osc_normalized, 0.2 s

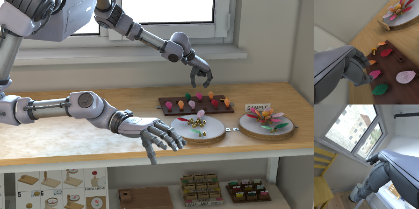R 405 -235 252, 67 -20 -71, 67 -25 70, 96, tips 15 -12 123, 26 105 124, 5 106 125, -16 106 122, -40 102 103. L 343 677 88, -6 11 -99, -90 -43 1, 32, tips 14 -24 125, 23 -71 126, 5 -70 125, -11 -40 66, -27 -38 60. Base. Camera 669 -1424 930, -22 89 -41, 97 25 2

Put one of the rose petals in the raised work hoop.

[0.000, 0.000, 0.000, 0.000, 0.000, 0.000, -1.00, 0.000, 0.000, 0.000, 0.000, 0.000, 0.000, 0.000, 0.000, 0.000, 0.000, 0.000, 0.000, 0.000, 0.000, 0.000, -0.008, 0.053, -0.087, -0.003, -0.005, -0.047, 0.35, 0.000, 0.000, 0.000, 0.000, 0.000, 0.000, 0.000, 0.000, 0.000, 0.000, 0.000, 0.000, 0.000, 0.000, 0.000, 0.000, 0.000, 0.000]
